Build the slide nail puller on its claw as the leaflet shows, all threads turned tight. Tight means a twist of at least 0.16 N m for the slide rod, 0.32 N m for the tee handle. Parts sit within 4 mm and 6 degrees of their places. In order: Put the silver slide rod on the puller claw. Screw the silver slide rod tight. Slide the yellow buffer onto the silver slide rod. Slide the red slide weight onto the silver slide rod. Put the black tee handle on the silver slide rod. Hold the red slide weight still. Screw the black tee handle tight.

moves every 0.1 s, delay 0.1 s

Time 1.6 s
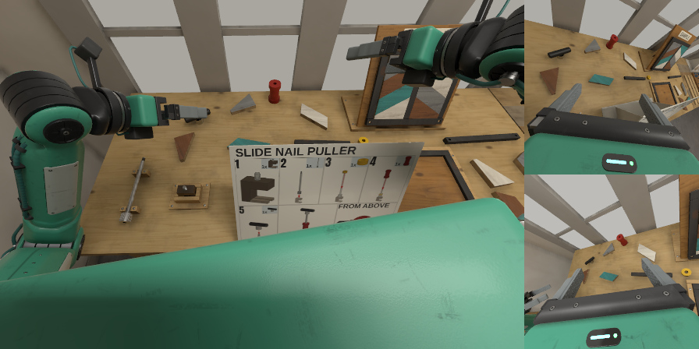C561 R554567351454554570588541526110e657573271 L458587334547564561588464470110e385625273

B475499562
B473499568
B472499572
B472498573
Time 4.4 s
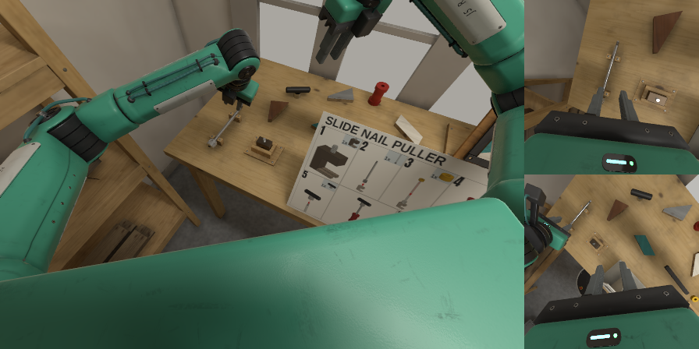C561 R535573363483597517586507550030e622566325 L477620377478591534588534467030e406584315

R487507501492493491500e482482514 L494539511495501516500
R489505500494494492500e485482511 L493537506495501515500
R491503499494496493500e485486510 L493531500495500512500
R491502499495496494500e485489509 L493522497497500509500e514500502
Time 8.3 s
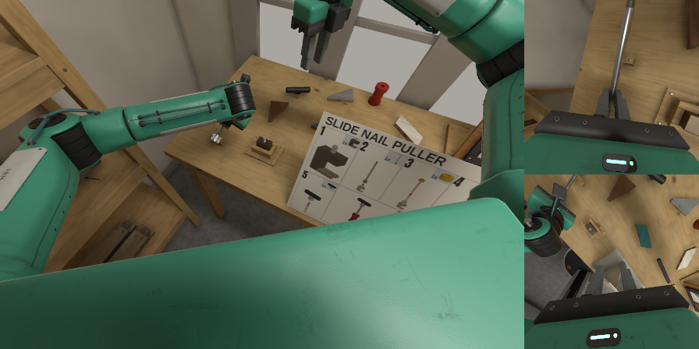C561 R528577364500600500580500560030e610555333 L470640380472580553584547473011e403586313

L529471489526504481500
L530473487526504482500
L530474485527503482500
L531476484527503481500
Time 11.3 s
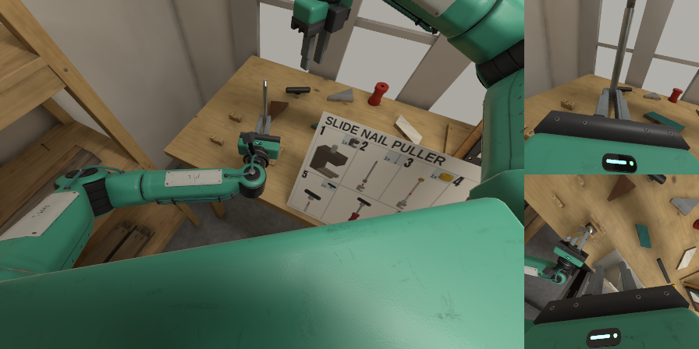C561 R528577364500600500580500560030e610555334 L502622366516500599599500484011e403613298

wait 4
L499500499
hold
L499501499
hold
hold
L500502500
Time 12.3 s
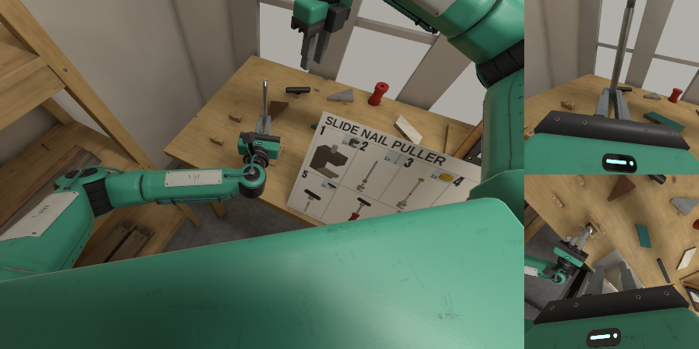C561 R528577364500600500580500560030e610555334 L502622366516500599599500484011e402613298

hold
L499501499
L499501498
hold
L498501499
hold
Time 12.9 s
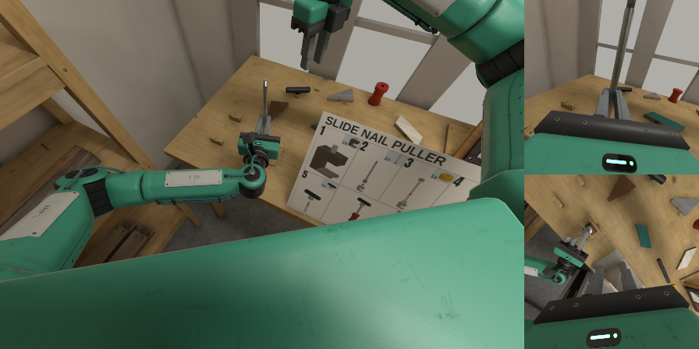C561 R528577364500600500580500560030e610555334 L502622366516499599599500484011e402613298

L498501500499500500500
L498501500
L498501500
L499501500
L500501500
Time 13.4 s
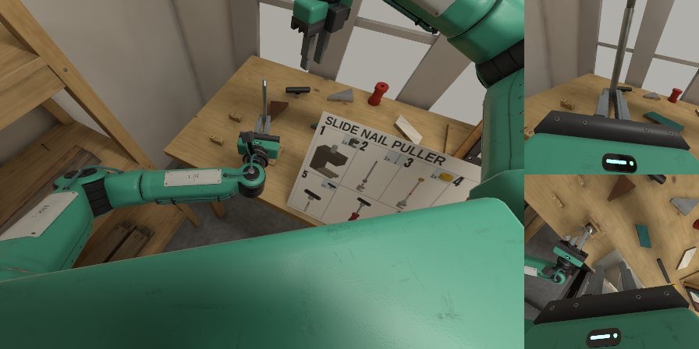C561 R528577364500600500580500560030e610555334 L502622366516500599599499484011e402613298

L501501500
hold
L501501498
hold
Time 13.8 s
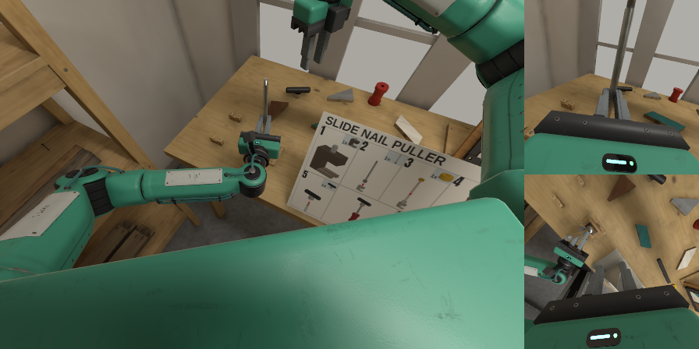C561 R528577364500600500580500560030e610555334 L502622367516500599599500484011e403613298

L501500497
L500501497
L500501496
L500501496
L499501496
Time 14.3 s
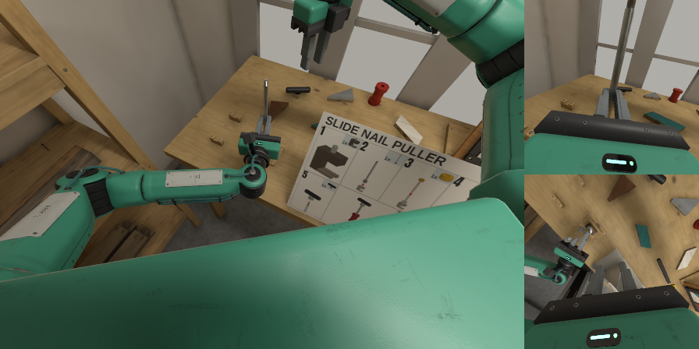C561 R528577364500600500580500560030e610555334 L502622366515499599599500485011e403613298

L498501497
L497501497
L499500499
L501499499
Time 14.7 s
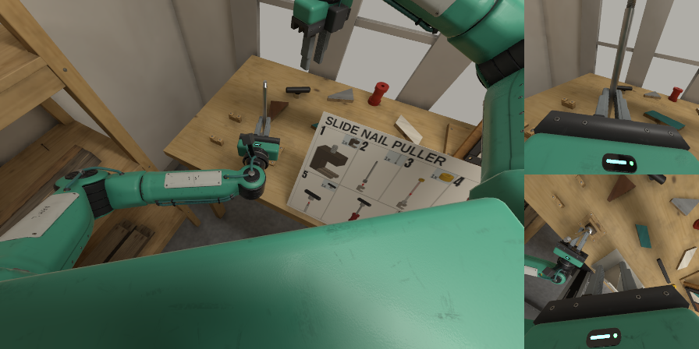C561 R528577364500600500580500560030e610555334 L502623365516500599599500484011e402613297

L501499499
L500500498
L499501499
L499502499
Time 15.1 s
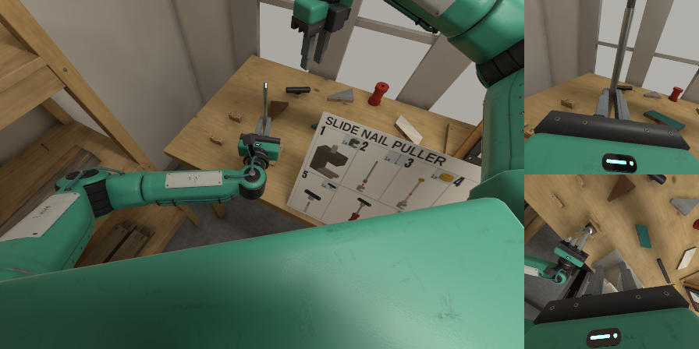C561 R528577364500600500580500560030e610555334 L502623365516500599599500484011e403613297

L500502498501500500500
L500502498
L499503499500500500500
L499503499500500501500
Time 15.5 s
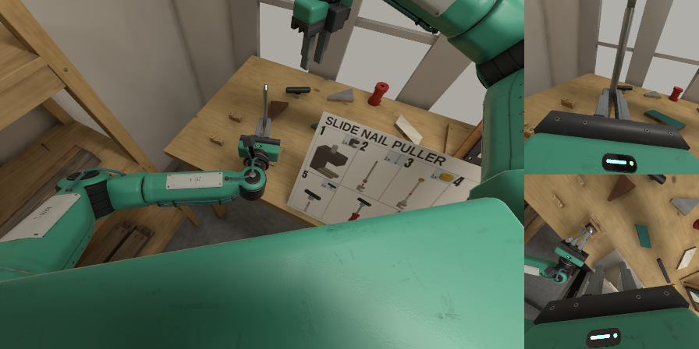C561 R528577364500600500580500560030e610555334 L502624366516499599599500484011e403614297

hold
L499502499
hold
hold
L499499499500500500500
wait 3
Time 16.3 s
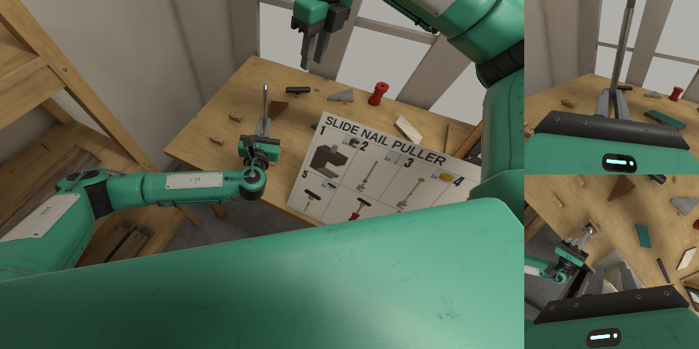C561 R528577364500600500580500560030e610555334 L502624365516499599599501485011e403614297

hold
R490501498500497500500e493495503
R479504497500493500500e488486506
R468506497500490500500e480477509
R461509497500487500500e476475510
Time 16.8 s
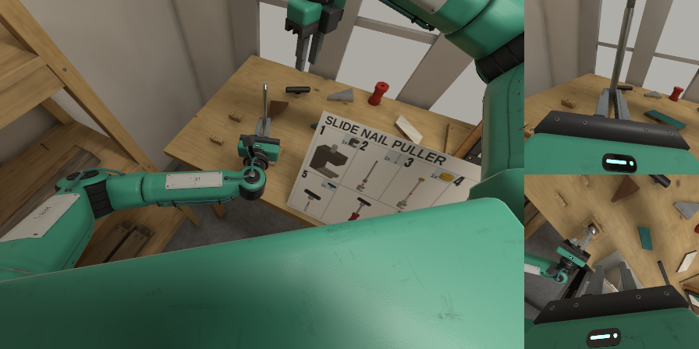C561 R524578364500600500576500564030e607552335 L502623365515499599599501485011e402614297

R457515496501485500500e468488513
R458521496501485500500e466504514
R469531496500485501500e476515510
R483537497500485501500 L500499499
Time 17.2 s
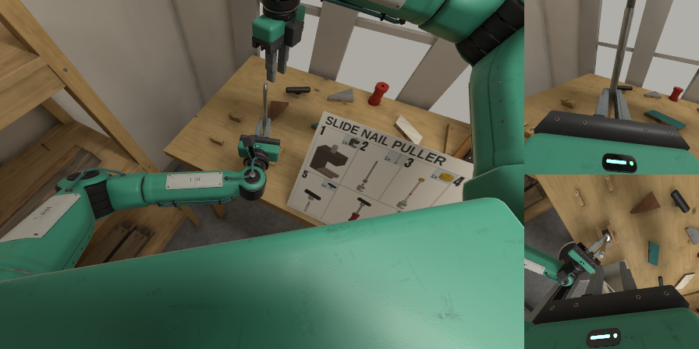C561 R507585363501600500561500579030e595547340 L502624366516499599599501484011e403614297

R494533498500488500500
R498525499500491500500
R500513499
R500503498
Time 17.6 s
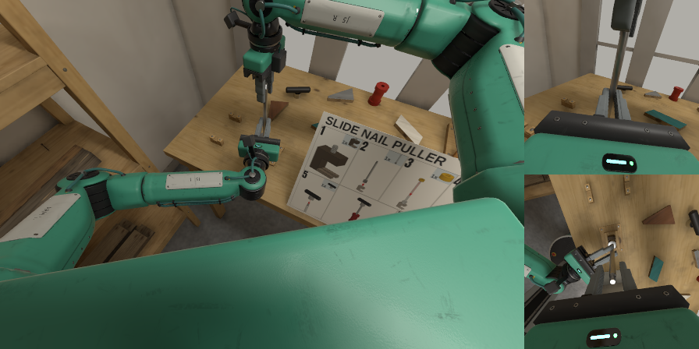C561 R502600362501600499545500589030e591554341 L502624365515499599599501485011e403614297

hold
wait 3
R500499499
R501499499
hold
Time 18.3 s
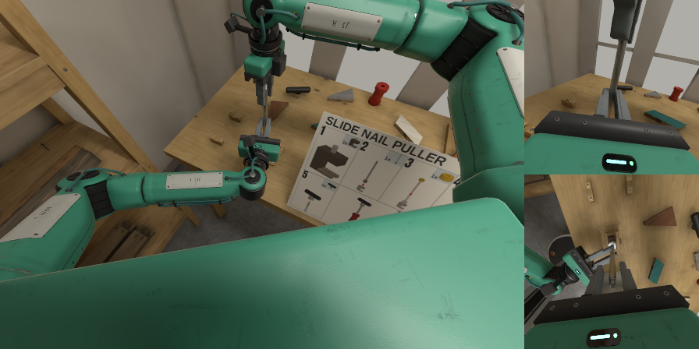C561 R502601362500600499545500590030e592554341 L502624365515499599599501485011e403614297

R500499499
hold
hold
R500499499500500500470 L500499499500500500519
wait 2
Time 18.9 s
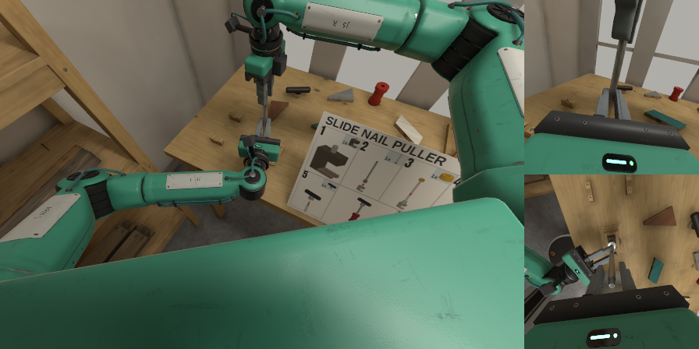C561 R502600362500600499545500590018e592554341 L502624365515499599599501485011e403614297

hold
R499499498500511500500 L498499493
R499500498500531500500 L497499484
R499500498500545500500 L496500476498500500500
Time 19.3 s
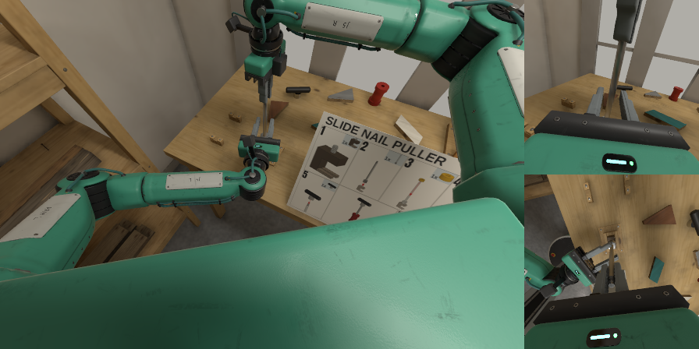C561 R502600362500600500550500586012e592554341 L502624364515499599599501485030e402614297

R500500499500549500500 L495501471495500501500
R500500499500549500500 L495504472490501502500
R500500499500549500500 L497506478486501502500
R500500499500549499500 L498508482484501503500
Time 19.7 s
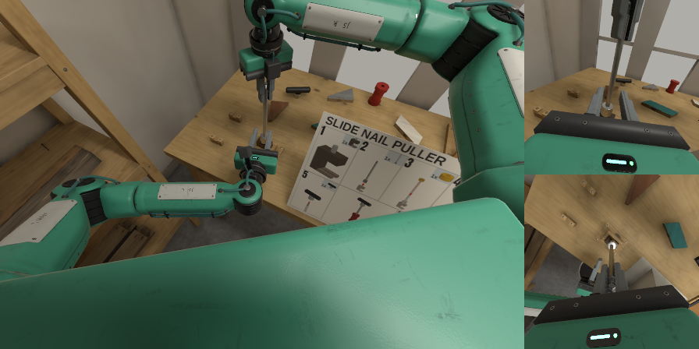C561 R502601363500600500595500532012e592554341 L500625353516508598599501484030e399616294

R500500499500549499500 L498510483483501504500
R500500499500549499500e498497500 L497511483482501503500e498495503
R500500499500550499500 L495512483482500503500
R500500498500550499500 L494512484483501503500
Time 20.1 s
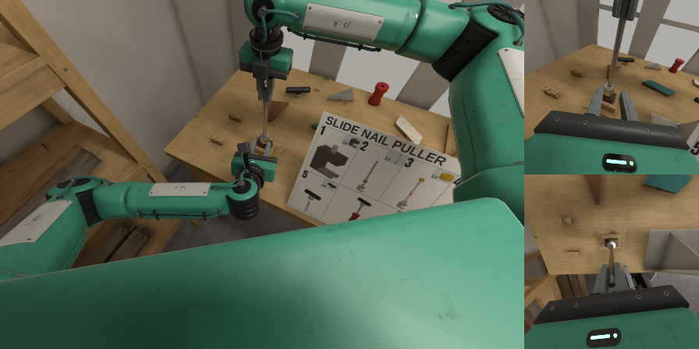C561 R502601363499600500591500459012e593554341 L499629346517534593598501482030e398615294

R500500498500549499500 L493513485483501503500
R500500499500549499500 L493512485483501503500
R500500499499549499500 L493511485484501503500
R500500499499538499500 L493509488486501503500
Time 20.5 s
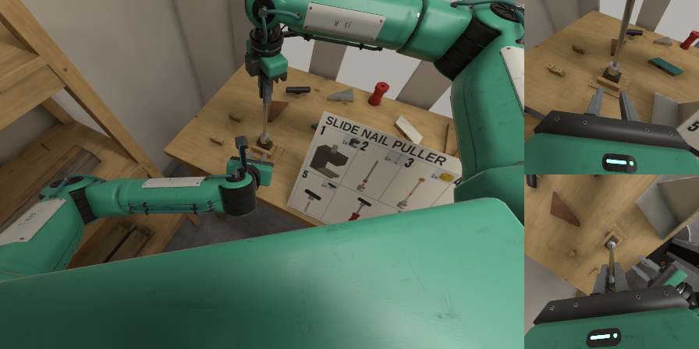C561 R502601363499600500538501408012e593554341 L497635339516557580598500481030e396614294

R500500498499518499500 L495508491489501502500
L496504494493500501500
L498501497
R500499498499500499500
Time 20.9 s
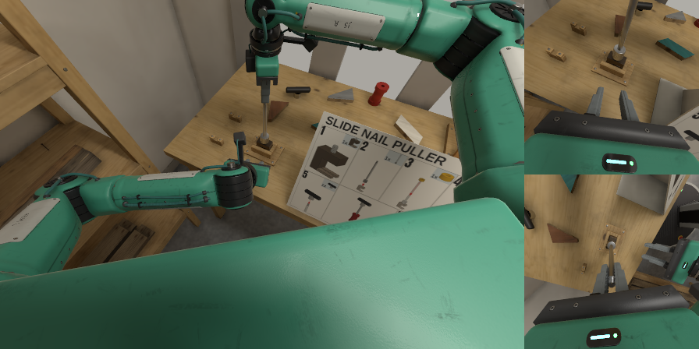C561 R502601363499600500505500400012e593554341 L494638335515570570598500480030e395613294

L500500499
hold
hold
L500499499
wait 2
R500500498499500499510 L500500500
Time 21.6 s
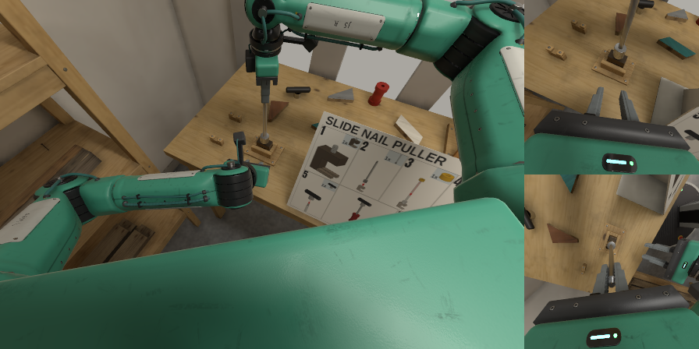C561 R502601363499600500504500400012e593554341 L494639335515571569598500480030e395613293

hold
L500499499
R500499499
R500498499500486500500
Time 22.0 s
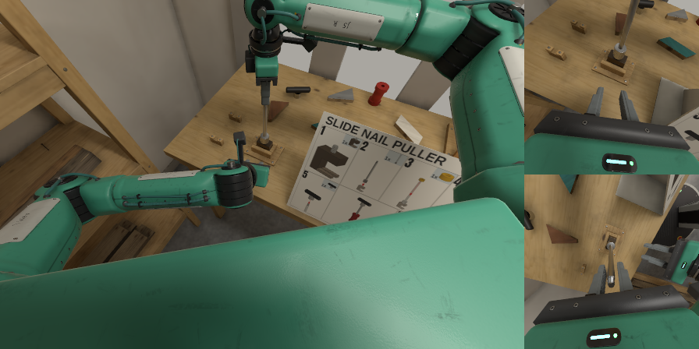C561 R502601362500600500504500400022e592554341 L494639336515571569598500480030e395613294

R500498499500463500500
R500499499500447500500e500498500
R500500499500442500500
R500499499500441501500
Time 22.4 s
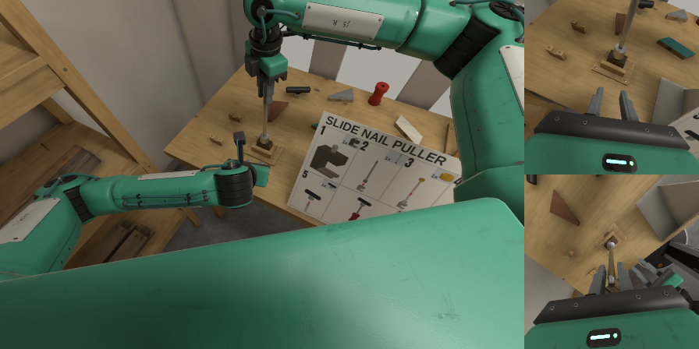C561 R502601362500600499559499420022e592553341 L494639336515571569598500480030e395613294

R500499499500441501500
R500499499500442501500
R500499499500442500500
R500499499500441500500
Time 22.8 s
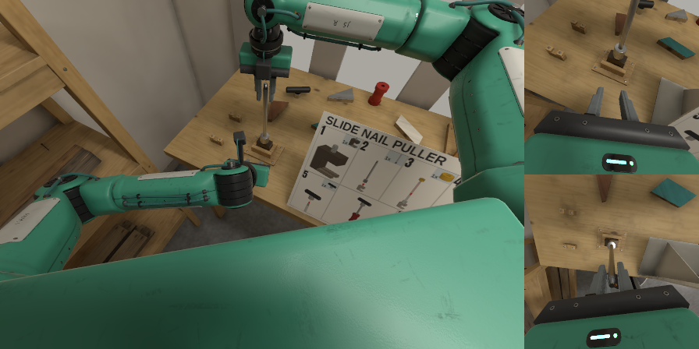C561 R502600363500600499600500496022e592554341 L494639336515571569598500480030e395613294

R499499498500441501500
R499499498500442501500
R500499499500442501500e499499500
R500499499500441501500
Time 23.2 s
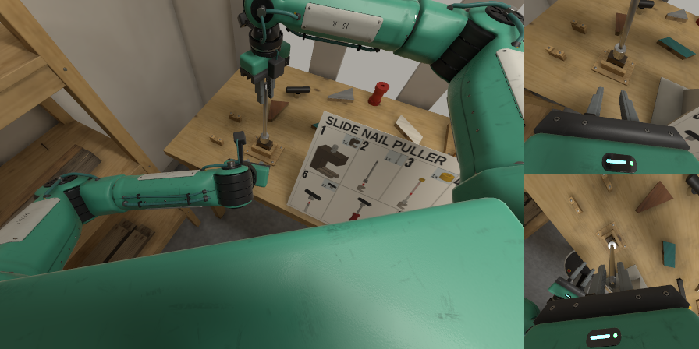C561 R502601362500600499566500575022e592555341 L494639336515571569598500480030e395613294

R500499499500441501500
R500500499500441500500
R500499499500442500500
R500499499500442501500
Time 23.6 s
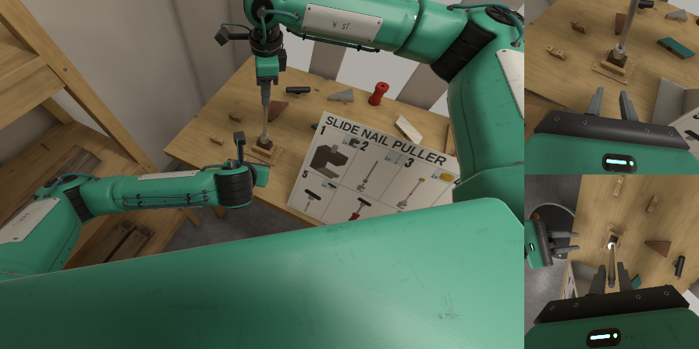C561 R502601363500600500482501598022e592555341 L494639336515571569598500480030e395613294

R500499499500442501500
R500499499500441500500e499498501
R499499499500441500500
R499499499500442501500
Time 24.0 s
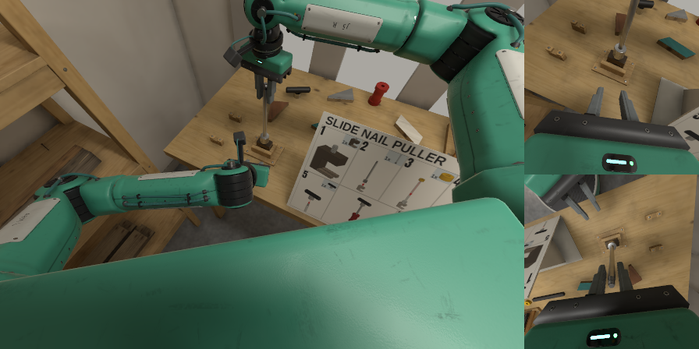C561 R502601363500600500412500547022e592555341 L494639336515571569598500480030e395613294

R500499498500442501500
R500499499500441500500
R500499499500441500500
R500499499500442500500
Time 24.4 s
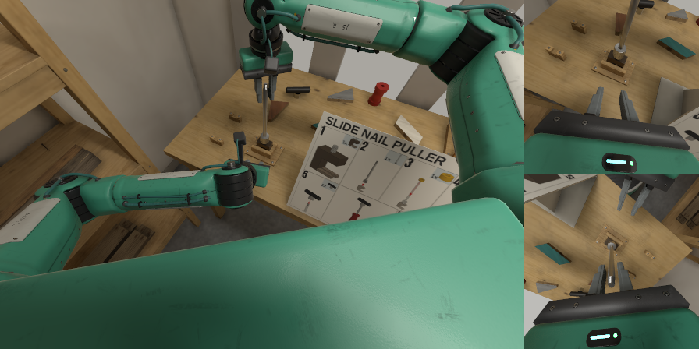C561 R502601363500600500408500461022e592556341 L494639336515571569598500480030e395613294

R500499499500442500500
R500499498500454500500
R500499498500478500500
hold
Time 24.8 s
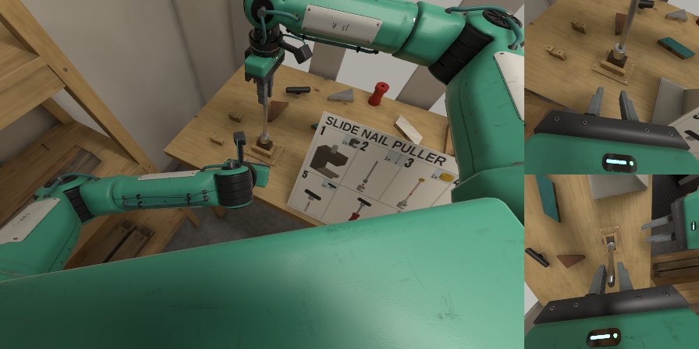C561 R502601362500600500458500409022e592556341 L494639336515571569598500480030e395613294

R500500499500500500500
hold
R500499499500500500478
hold
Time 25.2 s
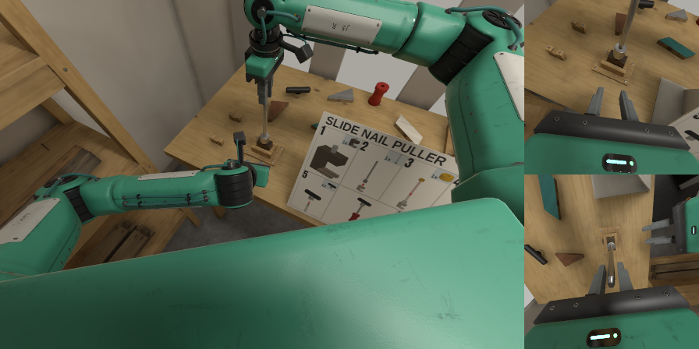C561 R502601363500600500459500409022e592556341 L494639336515571569598500480030e395613294

hold
hold
R500499498500513500500
R500499498500537500500e499496501
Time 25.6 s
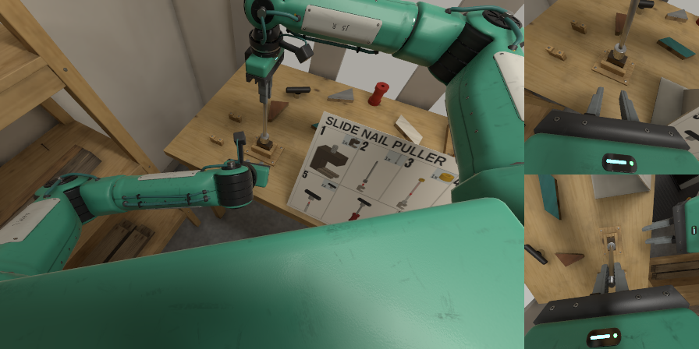C561 R502601363500600500457500410012e592556341 L494639336515571569598500480030e395613294

R500499499500553500500
R500499499500558500500
R500499499500558499500
R500499499500558499500
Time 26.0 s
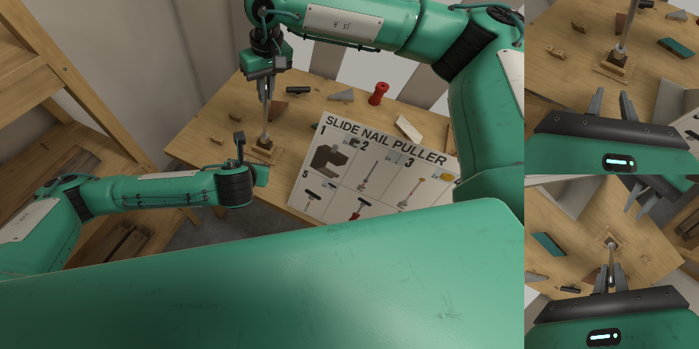C561 R502601363500600500406500467012e593555341 L494638336515571569598500480030e395613294

R500499498500558499500
R500499498500558499500
R500499499500558499500
R500499499500558499500
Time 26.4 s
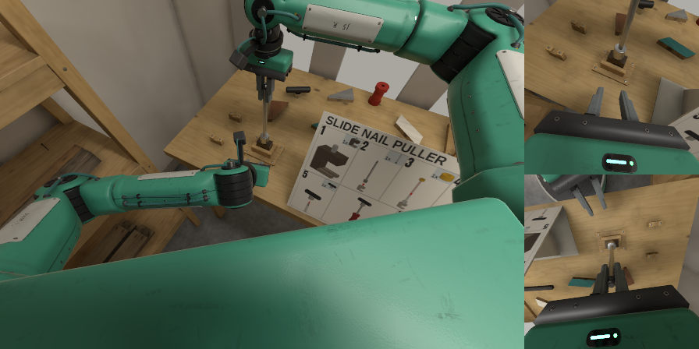C561 R502601363500600500415500552012e592555341 L494638336515571569598500480030e395613294

R500499498500558499500e498497501
R500499498500558499500
R500499499500559499500
R500499499499558499500
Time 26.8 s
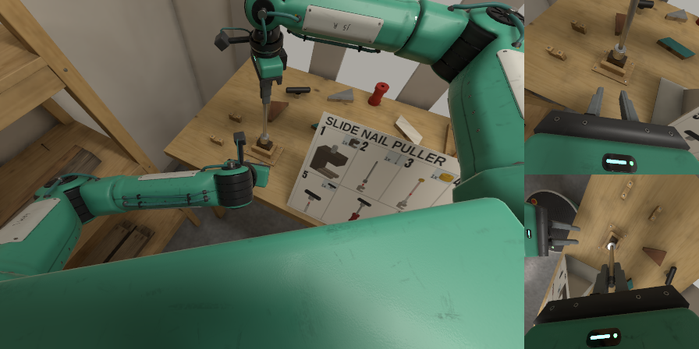C561 R502601363499600500486500599012e593555341 L494639335515571569598500480030e395613294

R500499498499558499500
R500499498499558499500
R500499498499558499500
R500499498499558499500e498498501
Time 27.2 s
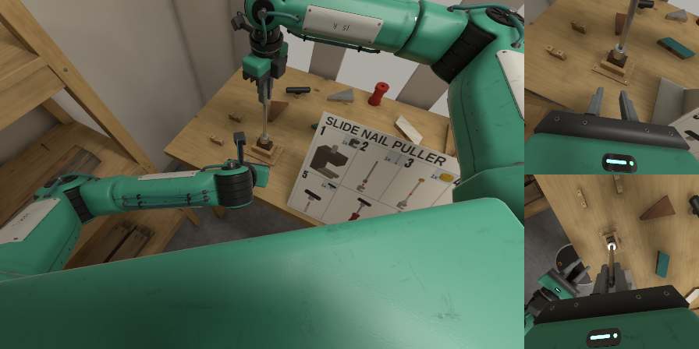C561 R502601363499600500568500573012e593555341 L494639335515571569598500480030e395613293

R500499498499558499500
R500499498499558499500
R500499498499558499500
R500499498499559500500
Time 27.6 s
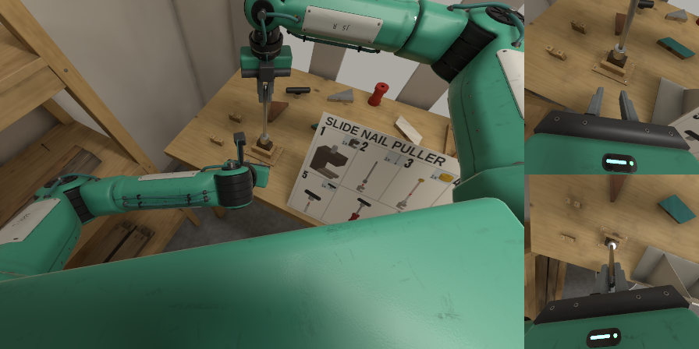C561 R502601363500600500600500494012e592555341 L494639335515571569598500480030e395613293

R500499498499558500500e499497500 Le499501500
R500499498499558499500
R500499499499558499500
R500499498500558499500
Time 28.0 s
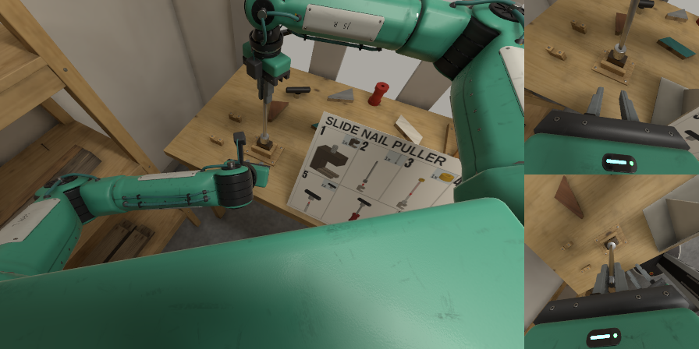C561 R502601363500600500558500419012e593554341 L494639335515571569598500480030e395613293

R500499498500545499500
R500499499499522500500
hold
hold
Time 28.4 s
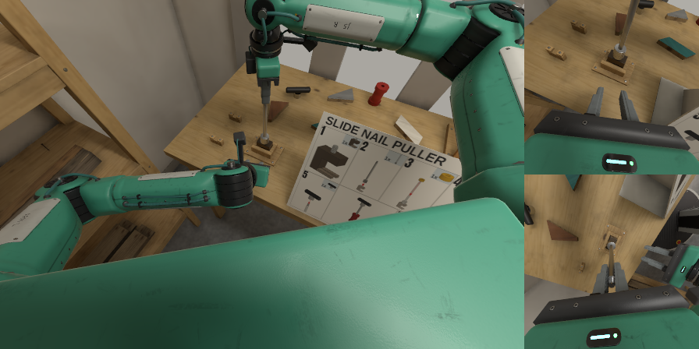C561 R502601363499600500509500400012e593554341 L494639335515571569598500480030e395613293

hold
R500499498500500499510
hold
hold
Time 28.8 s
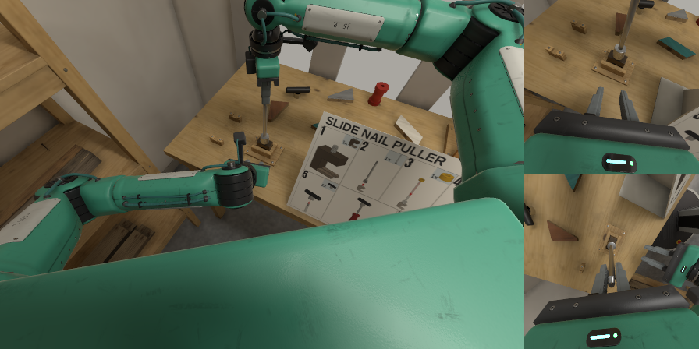C561 R502601363500600500509500400022e593554341 L494639336515571569598500480030e395613293

hold
R500499499499486500500
R499499499499463500500
R499499499500448501500
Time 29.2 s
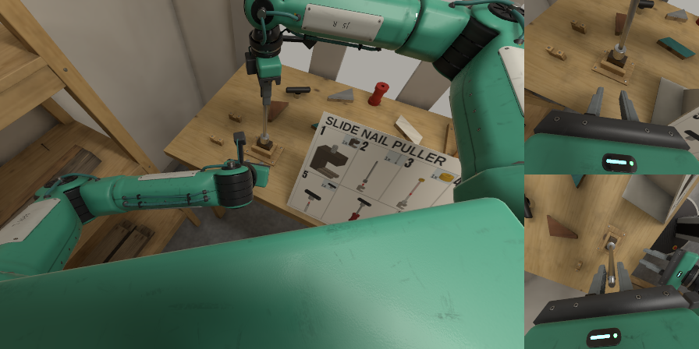C561 R502601363500600499526499403022e592554341 L494639336515571569598500480030e395613293

R500499498500443501500
R501499498500442500500
R500499499500441500500
R499499499500441501500e499500500
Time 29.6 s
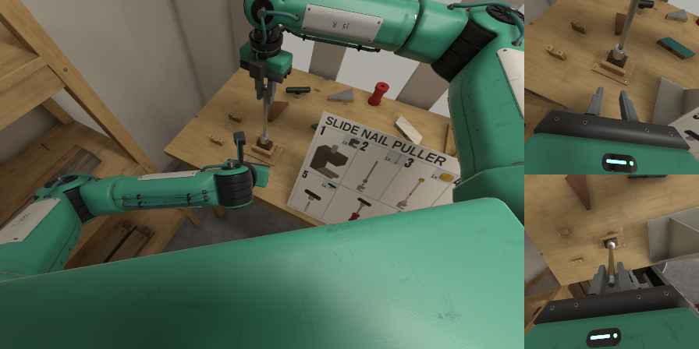C561 R502601362500600499590499457022e592555341 L494639336515571569598500480030e395613293

R500499499500442501500
R500499499500443501500
R500500499500442501500
R500500499500442500500
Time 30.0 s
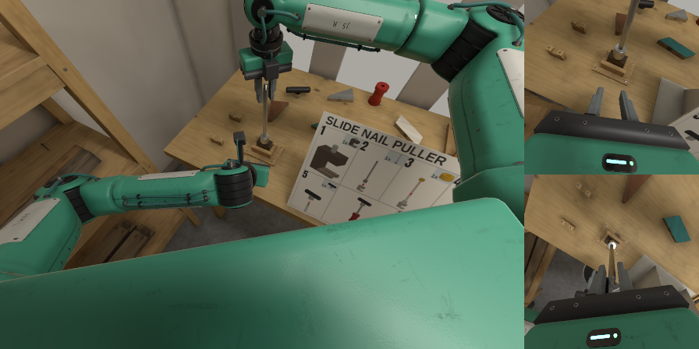C561 R502601363500600499590501543022e592555341 L494639336515571569598500480030e395613294

R500499499500442500500
R499498499500442501500e499499501
R500499499500442501500
R500499498500442501500
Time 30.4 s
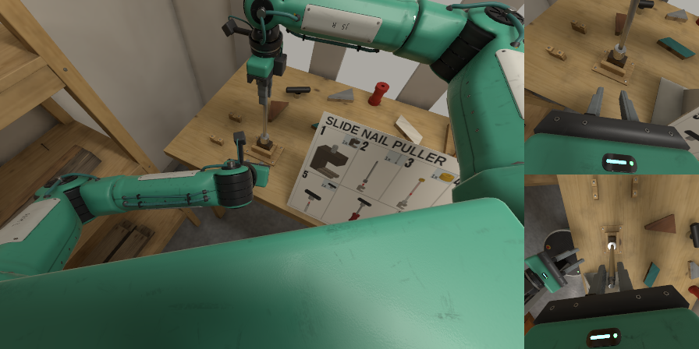C561 R502601363500600500524500597022e592555341 L494639336515571569598500480030e395613293

R500499498500442501500
R500499499500442501500
R500499499500442500500
R500499499500442500500
